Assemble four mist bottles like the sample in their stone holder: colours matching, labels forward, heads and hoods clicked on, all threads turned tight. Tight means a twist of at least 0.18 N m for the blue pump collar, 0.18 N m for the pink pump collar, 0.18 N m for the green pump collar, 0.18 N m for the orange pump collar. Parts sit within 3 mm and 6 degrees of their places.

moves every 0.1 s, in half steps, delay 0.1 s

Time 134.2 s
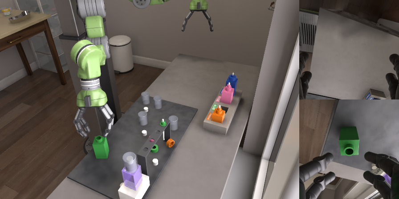C536 R447638402499594466600500496050t518467647i518533647m482532647r482467647e440605495 L557621574497599483598500483126t518574647i518426647m482426647r482574647e486582594

hold
R499514498
R499530494
R498542492497498499500
R498544492t500503500i500497500m500497500r500503500
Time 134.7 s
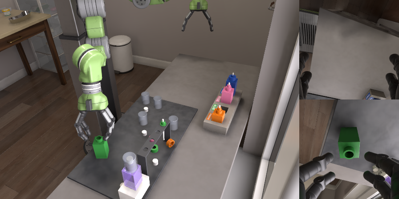C536 R448642401498594466600500496050t518467647i518533647m482533647r482467647e440605495 L557621574497599483598500483126t518574647i518426647m482426647r482574647e486582594

R499538494t500509500i500491500m500491500r500508500
R498526496t500512500i500488500m500488500r500512500
R499512498t500505499i500493499m500492499r500507499
Rt500509497i500485495m500486495r500514496
R499502503t500516494i500476491m500480491r500520492
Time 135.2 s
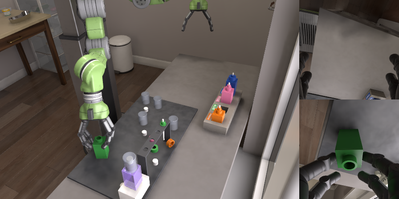C536 R448649399499594465600500496036t518474647i518527647m482522646r482477646e440606496 L557621574497599483598500483126t518574647i518426647m482426647r482574647e486582594

Rt500517494i500475491m500481492r500519492
Rt500520494i500473491m500486495r500514495
Rm500494499r500506499
hold
Ri500473490r500506497
R499498503t500517494i500474491m500496498r500504498
R506478508t500516495i500476492m500497499r500503499
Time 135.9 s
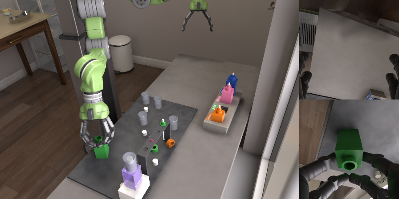C536 R447649399499594465600500496034t518476647i518526646m482506641r482493641e440606496 L557621574497599483598500483126t518574647i518426647m482426647r482574647e486582594

R516452514t500515495i500477492m500498499r500502499
R542432525i500478493m500499499r500502499
R571428538r500501499
R595434545t500514495i500479493
R610442547t500515495i500478493r500502499
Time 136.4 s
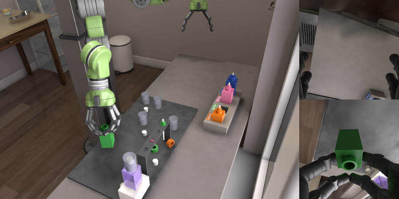C536 R456638404499594465600500497034t518476647i518526647m482506641r482493641e440605497 L557621574497599483598500483126t518574647i518426647m482426647r482574647e486582594

R617450548t500516495i500476492m500497499r500503499
R621458548t500517494i500475491m500496498r500505498
R622466550
R623472551r500504498
R626478552i500476492m500497499
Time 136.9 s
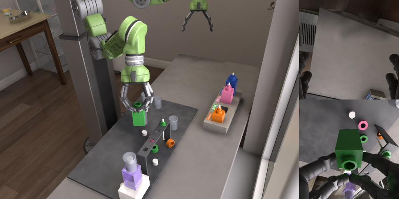C536 R486626417498594465600501496034t518476647i518526647m482506641r482493641e446603494 L557621574497599483598500483126t518574647i518426647m482426647r482574647e486582594

R626484552
R625490550
R625496550
R626502552t500516495r500503499
R626508552
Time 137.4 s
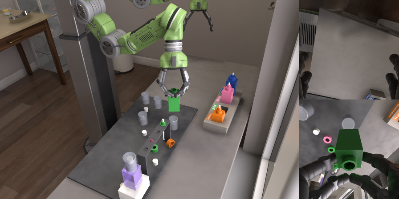C536 R518623430498594465600501496034t518476647i518526647m482506641r482493641e461599489 L557621574497599483598500483126t518574647i518426647m482426647r482574647e486582594

R625516550498508496500
R623524551496522493500
R618534550490544489500i500477493m500498499r500502499
R609542545486558489500t500515495i500478493
R585546535486554489500
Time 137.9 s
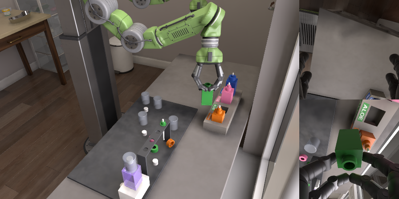C536 R550629443494593463598498480034t518476647i518526647m482506641r482493641e483593489 L557621574497599483598500483126t518574647i518426647m482426647r482574647e486582594

R558544524489538492500
R525528514495520494500
R506510504
hold
hold
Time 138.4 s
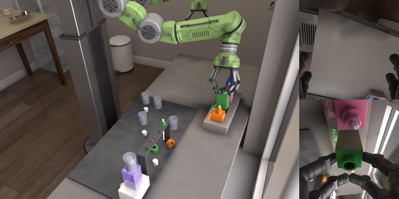C536 R563638448486590458587492452034t518476647i518526647m482506641r482493641e496586491 L557622575497599483598500483126t518574647i518426647m482426647r482574647e486582594

hold
R498498501
R498502501
R500508500502500499500
R499512498
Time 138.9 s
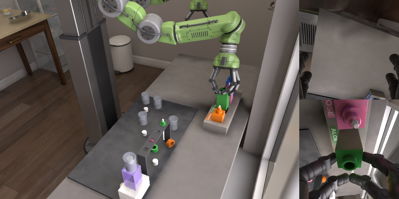C536 R563638448486590458588491453034t518476647i518526647m482506641r482493641e495586491 L557622575497599483598500483126t518574647i518426647m482426647r482574647e486582594

R499510498
R496506502
R496502505
R497504504502500499500
R499506498507500501500
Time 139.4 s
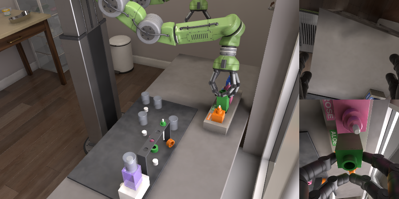C536 R563640448487590459588491452034t518476647i518526647m482506641r482493641e495586491 L557621574497599483598500483126t518574647i518426647m482426647r482574647e486582594

R500512491511500503500
R501518488513500504500
R501520488513500503500
R500520491510500502500
R500518496507500501500
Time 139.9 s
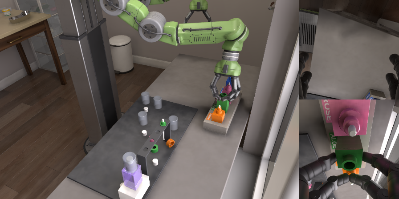C536 R563645447484593467588498452034t518476647i518526647m482506641r482493641e498583487 L557622574497599483598500483126t518574647i518426647m482426647r482574647e486582594

R499514498
R497506499
hold
R498500501
hold
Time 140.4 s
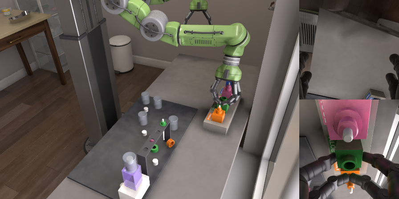C536 R563648446483594470588500452034t518476647i518526647m482506641r482493641e500581486 L557621575497599483598500483126t518574647i518426647m482426647r482574647e486582594

hold
Rt500508498i500488497m500499500r500501500
R496500502500498500500t501500500i500499500m500499500r500501500
Rt500499500i500501500m500501500r500499500
Rt500499500i500501500m500502500r500498500
Rt500498500i500501500m500503500r500497500
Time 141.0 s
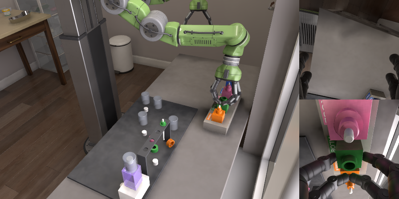C536 R563648446484594470588500452037t519474647i518528647m482507641r482492642e499582486 L557621574497599483598500483126t518574647i518426647m482426647r482574647e486582594

R497498499t500497500i500502500m500503500r500497500
Rt500492500i500508500m500516503r500484503
Rt500494500i500507500m500519504r500482504
Rt500498500i500504500m500518504r500483504
Ri500499499r500490502
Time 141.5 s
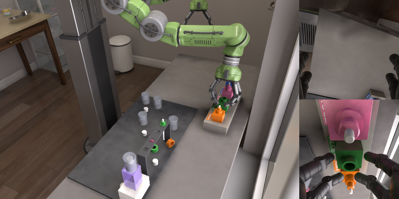C536 R563648446484594470588500452050t518467647i518534647m482520644r482479644e499582486 L557621575497599483598500483126t518574647i518426647m482426647r482574647e486582594

Rm500506501r500494501
Ri500498500m500503501
hold
hold
R495472498500498500500
